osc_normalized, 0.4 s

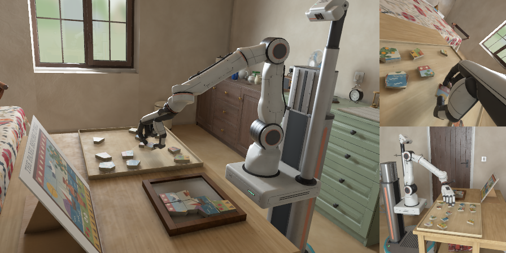R 531 -188 44, 2 -3 -100, 50 -87 3, 21, tips 24 37 155, 24 95 157, 9 63 90, -15 60 81, -31 59 73. Base. Camera 931 988 529, -42 -86 -30, -90 43 7

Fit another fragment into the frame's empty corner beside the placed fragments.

[0.065, 0.397, 0.075, 0.011, -0.001, 0.194, 0.91, 0.000, 0.000, 0.000, 0.000, 0.000, 0.000, 0.000, 0.000, 0.000, 0.000, 0.000, 0.000, 0.000, 0.000, 0.000, 0.000, 0.000, 0.000]
